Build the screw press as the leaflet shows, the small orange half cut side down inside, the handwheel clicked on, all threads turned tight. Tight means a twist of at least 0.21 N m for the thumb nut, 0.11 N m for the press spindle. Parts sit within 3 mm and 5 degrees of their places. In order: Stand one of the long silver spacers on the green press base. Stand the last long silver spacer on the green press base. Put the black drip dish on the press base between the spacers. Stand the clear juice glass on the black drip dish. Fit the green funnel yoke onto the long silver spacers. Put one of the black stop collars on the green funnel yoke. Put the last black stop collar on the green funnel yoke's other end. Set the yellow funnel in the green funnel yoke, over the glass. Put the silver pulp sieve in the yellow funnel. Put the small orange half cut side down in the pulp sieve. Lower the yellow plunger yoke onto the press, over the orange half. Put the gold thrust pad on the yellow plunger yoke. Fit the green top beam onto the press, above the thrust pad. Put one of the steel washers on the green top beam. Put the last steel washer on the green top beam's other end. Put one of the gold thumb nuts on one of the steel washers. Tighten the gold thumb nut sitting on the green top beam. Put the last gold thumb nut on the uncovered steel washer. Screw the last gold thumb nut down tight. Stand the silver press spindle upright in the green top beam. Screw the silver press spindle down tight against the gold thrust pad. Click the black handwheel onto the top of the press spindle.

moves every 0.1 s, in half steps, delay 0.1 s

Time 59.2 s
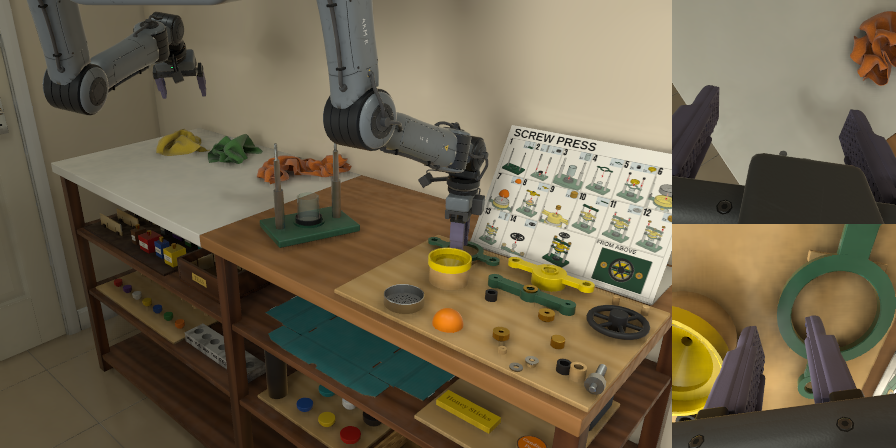C523 R569643559500600500541500591033e512554498 L400578668498583556600498507094e377550552

hold
hold
R500518500
R500536498
R500538498
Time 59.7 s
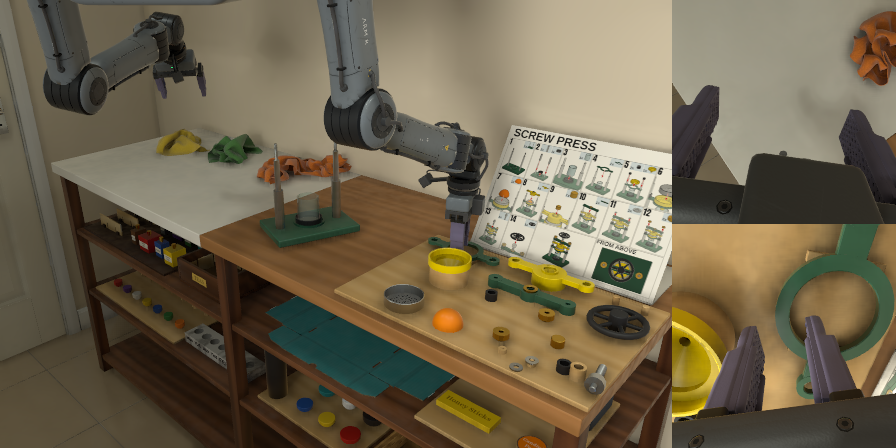C523 R569646560500600500541500591033e513554499 L400578668498583556600497507094e377550552

R500532500
R500520502
hold
hold
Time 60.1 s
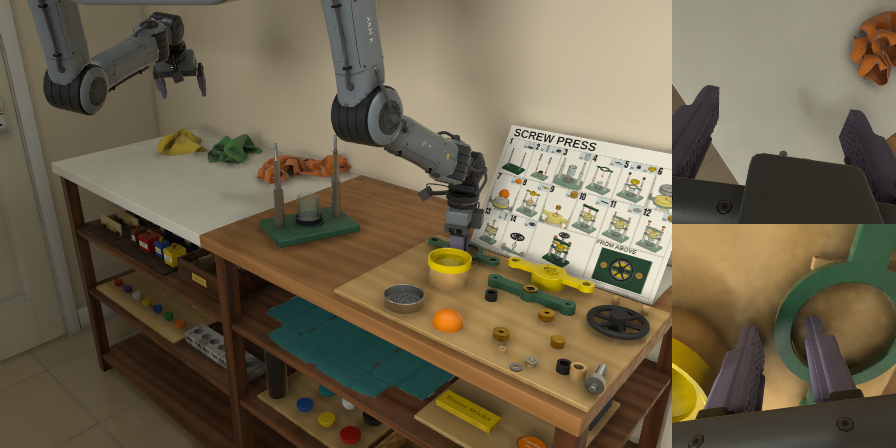C523 R569652560500600500541500591033e515554501 L400578668498583556600498507094e377550552

R498500498500500500467
hold
hold
hold
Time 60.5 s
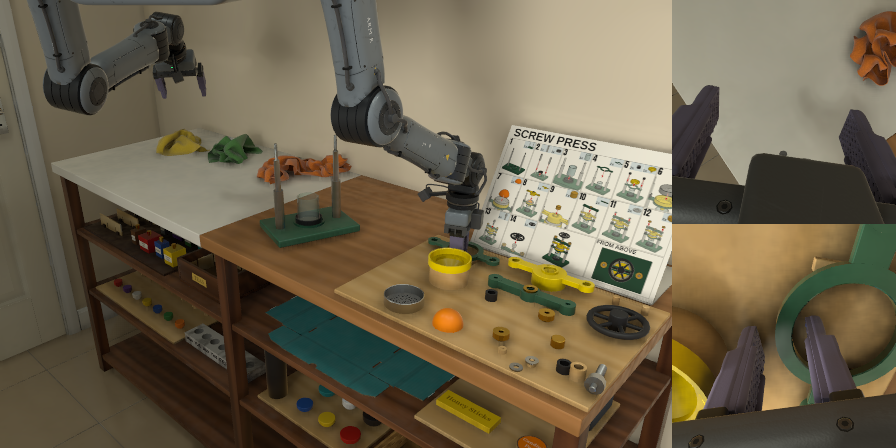C523 R568652559500600500541500591033e515554501 L400578668498583556600498507094e377550552

hold
hold
hold
hold
R500488500
